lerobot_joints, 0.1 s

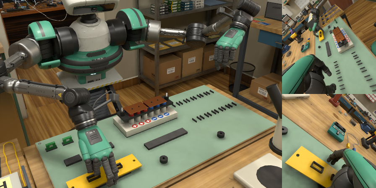R joints 101 47 -91 87 65 -62 45, 658 -208 915, 0 0 -100, 100 2 0, 70, tips 15 4 125, 24 89 125, 7 89 125, -10 40 66, -22 39 60. L joints 85 55 -38 74 103 -107 -54, 529 334 1063, 0 1 -100, -20 98 1, 11, tips 15 -29 124, 16 -65 126, 6 -43 74, -10 -40 66, -22 -39 60. Torso joints 196. Base. Camera 1207 -392 1475, -76 43 -49, 50 87 -3
{"right_j1.pos": 101.2, "right_j2.pos": 46.9, "right_j3.pos": -90.5, "right_j4.pos": 86.9, "right_j5.pos": 65.3, "right_j6.pos": -61.8, "right_j7.pos": 45.2, "right_grip.pos": 73, "right_thumb_x.pos": 14.8, "right_thumb_y.pos": 4.1, "right_thumb_z.pos": 124.6, "right_index_x.pos": 23.6, "right_index_y.pos": 89.0, "right_index_z.pos": 125.5, "right_middle_x.pos": 6.6, "right_middle_y.pos": 89.1, "right_middle_z.pos": 125.3, "right_ring_x.pos": -9.8, "right_ring_y.pos": 40.1, "right_ring_z.pos": 65.8, "right_little_x.pos": -21.7, "right_little_y.pos": 38.8, "right_little_z.pos": 59.6, "left_j1.pos": 85.1, "left_j2.pos": 55.0, "left_j3.pos": -37.5, "left_j4.pos": 74.5, "left_j5.pos": 103.2, "left_j6.pos": -106.7, "left_j7.pos": -54.3, "left_grip.pos": 11, "left_thumb_x.pos": 14.7, "left_thumb_y.pos": -28.6, "left_thumb_z.pos": 124.4, "left_index_x.pos": 15.6, "left_index_y.pos": -65.4, "left_index_z.pos": 125.5, "left_middle_x.pos": 6.2, "left_middle_y.pos": -43.2, "left_middle_z.pos": 74.1, "left_ring_x.pos": -9.9, "left_ring_y.pos": -40.4, "left_ring_z.pos": 65.6, "left_little_x.pos": -21.6, "left_little_y.pos": -38.6, "left_little_z.pos": 59.9, "t1.pos": 195.6, "forward.pos": 0.0, "left.pos": 0.0, "turn_left.pos": 0.0}

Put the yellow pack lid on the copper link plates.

{"right_j1.pos": 100.9, "right_j2.pos": 46.8, "right_j3.pos": -90.8, "right_j4.pos": 87.2, "right_j5.pos": 64.3, "right_j6.pos": -62.0, "right_j7.pos": 46.2, "right_grip.pos": 73, "right_thumb_x.pos": 15.2, "right_thumb_y.pos": 3.7, "right_thumb_z.pos": 124.5, "right_index_x.pos": 23.6, "right_index_y.pos": 89.2, "right_index_z.pos": 125.5, "right_middle_x.pos": 6.6, "right_middle_y.pos": 89.3, "right_middle_z.pos": 125.3, "right_ring_x.pos": -9.9, "right_ring_y.pos": 40.1, "right_ring_z.pos": 65.9, "right_little_x.pos": -21.5, "right_little_y.pos": 38.7, "right_little_z.pos": 59.5, "left_j1.pos": 85.1, "left_j2.pos": 55.1, "left_j3.pos": -37.5, "left_j4.pos": 74.5, "left_j5.pos": 103.3, "left_j6.pos": -106.7, "left_j7.pos": -54.3, "left_grip.pos": 11, "left_thumb_x.pos": 14.8, "left_thumb_y.pos": -28.8, "left_thumb_z.pos": 124.4, "left_index_x.pos": 15.4, "left_index_y.pos": -64.5, "left_index_z.pos": 125.5, "left_middle_x.pos": 6.1, "left_middle_y.pos": -43.2, "left_middle_z.pos": 74.3, "left_ring_x.pos": -10.0, "left_ring_y.pos": -40.5, "left_ring_z.pos": 65.5, "left_little_x.pos": -21.1, "left_little_y.pos": -38.9, "left_little_z.pos": 59.5, "t1.pos": 195.6, "forward.pos": 0.1, "left.pos": 0.1, "turn_left.pos": 0.0}
